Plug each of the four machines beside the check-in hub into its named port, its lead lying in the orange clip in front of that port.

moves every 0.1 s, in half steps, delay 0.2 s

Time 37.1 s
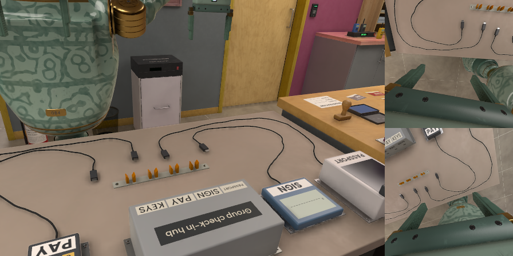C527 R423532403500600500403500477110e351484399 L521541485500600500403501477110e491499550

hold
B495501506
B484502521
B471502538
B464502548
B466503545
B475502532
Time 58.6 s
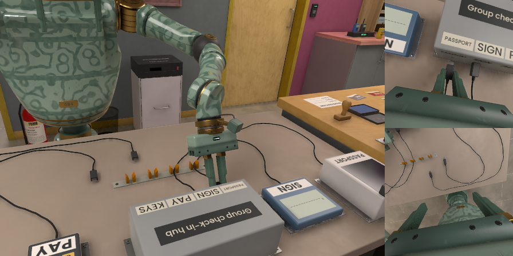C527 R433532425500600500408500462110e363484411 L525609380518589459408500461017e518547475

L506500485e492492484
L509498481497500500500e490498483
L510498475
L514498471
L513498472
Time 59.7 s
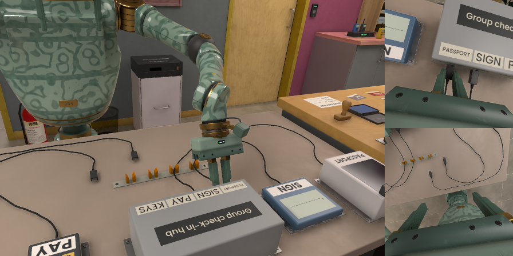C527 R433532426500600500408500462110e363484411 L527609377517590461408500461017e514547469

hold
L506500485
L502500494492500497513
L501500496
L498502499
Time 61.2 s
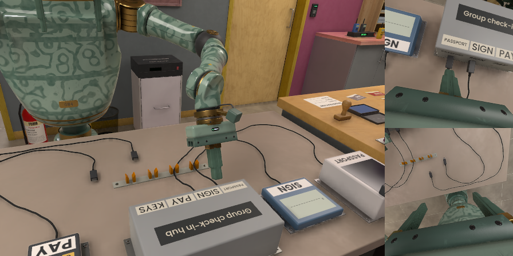C527 R433532425500600501408500462110e363484411 L523604384518589459408500461000e521544478

L466536567
L477542552
L485542534
L490536520
L495524511
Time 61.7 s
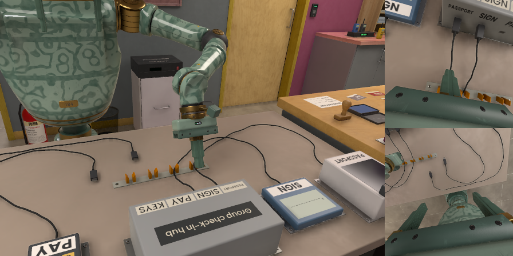C527 R433532425500600501408500462110e363484411 L515611403517590460408500461000e526546492

L498512506
L499504502
L499502502
hold
hold
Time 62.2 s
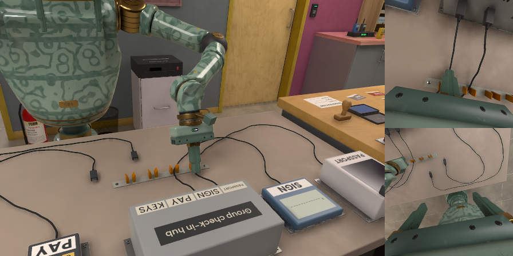C527 R433532425500600500408500462110e363484411 L513617405517590461408500461000e526548494

L499486502e502486497
L499470502
L496456509
L487454518500500500536
L464468523
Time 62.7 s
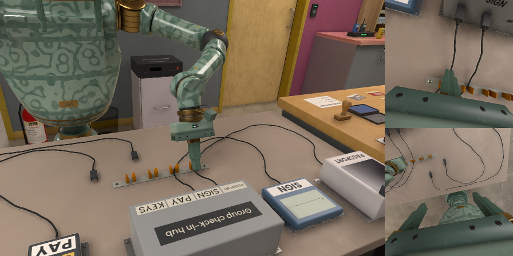C527 R433532425500600500408500462110e363484411 L513613406517590461408500461000e526546494

L435488522
L412500515502498501500
L401504507
L399504493
L399504483
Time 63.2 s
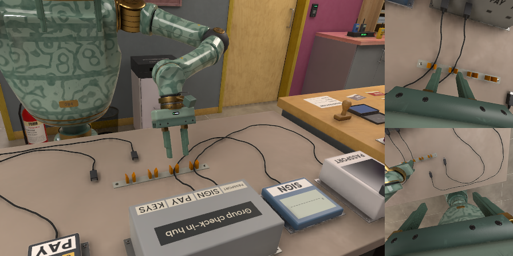C527 R433532425500600500408500462110e363484411 L498608410517590461408500460036e527544494

L399504479501498498500
L399506479e455514418
L399504479e449510421
L401504480
L404504480
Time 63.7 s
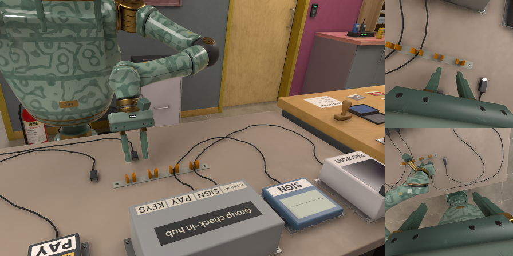C527 R433532425500600500408500462110e363484411 L470610406518591461409501459036e517550475

L412506481
L433502486502498501500
L454500492
L474500496499500502500
L488500499
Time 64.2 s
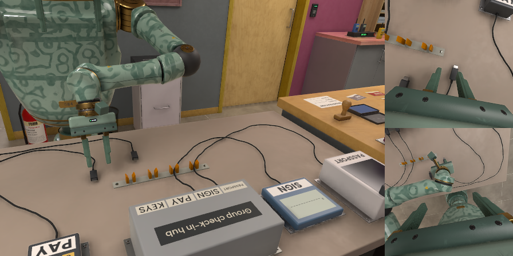C527 R433532425500600500408500462110e363484411 L448611400518591462409501458036e502553458

hold
hold
L500498500
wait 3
L498514499500506500500
L497530498500512500500
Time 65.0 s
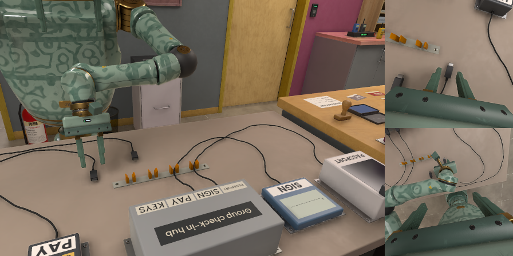C527 R433532425500600500408500462110e363484411 L445611400517591462409500459036e499553456

L497536500500510500500
L499532502
L500520500
hold
hold
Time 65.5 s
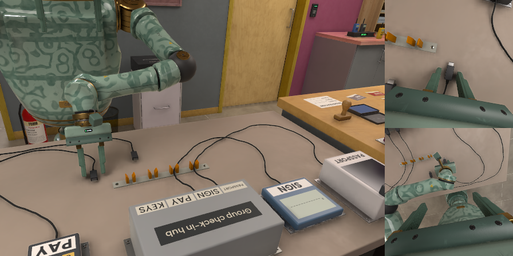C527 R433532425500600500408500462110e363484411 L445618400515591461407500464036e499558458

L498502499500500500464
hold
hold
L498502499
hold
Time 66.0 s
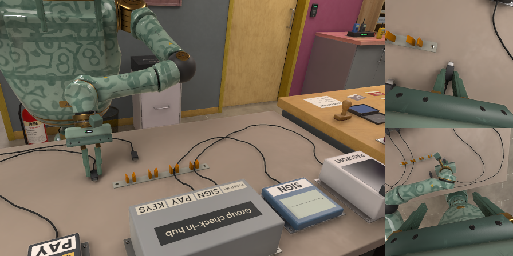C527 R434532425500600500408500462110e363484411 L445619400516591461407501464017e498558458

hold
L502480501
L509460501
L539458504500498500500
L571468507
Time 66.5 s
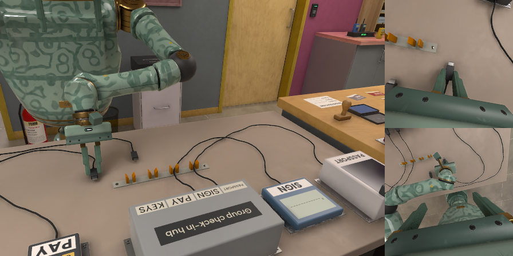C527 R433532425500600500408500462110e363484411 L445617400515591461407500464017e499557458

L593480508500498500500
L602492510500496500500
L603498508e554482562
L599500503498498499500e545482557
L590500481
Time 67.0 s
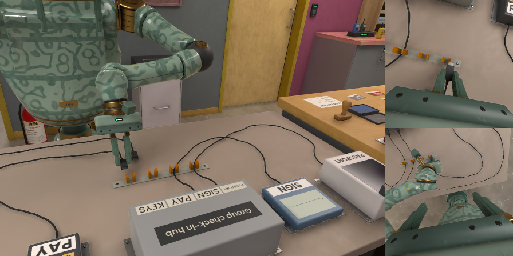C527 R433532425500600500408500462110e363484411 L467610402516591461408500462017e512552468

L575500461500498500500
L550498455
L525498462
L509498477
L504498491
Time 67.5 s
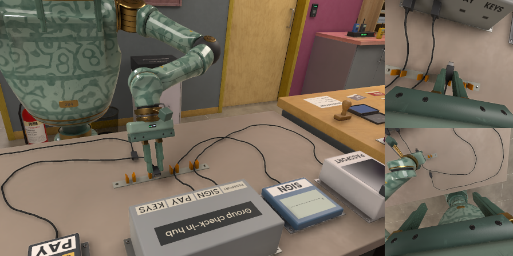C527 R433532425500600500408500462110e363484411 L487610394516591462408500461017e518549476

hold
hold
L498500499
hold
hold
L499498502
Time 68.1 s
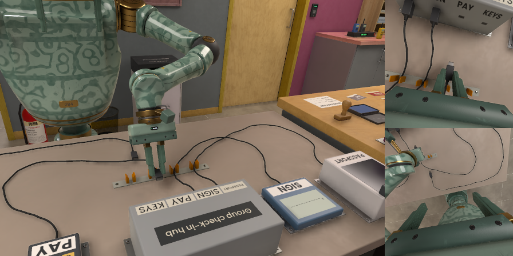C527 R433532425500600500408500462110e363484411 L488610392517591461408500461017e517549474

L500502500
L501520496
L503540485
L518536454
L534520423498500499500
L537502411
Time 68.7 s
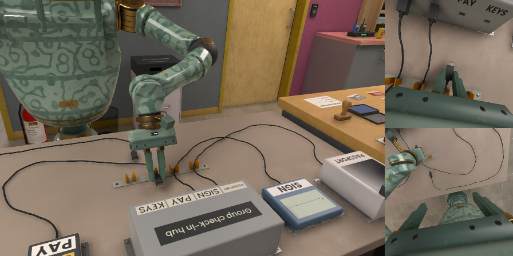C527 R433532425500600500408500462110e363484411 L488615390516591462408500461017e516551473

L534486416
L523466445494500498500
L510452475491500496500e503476492
L506460492
L504478495
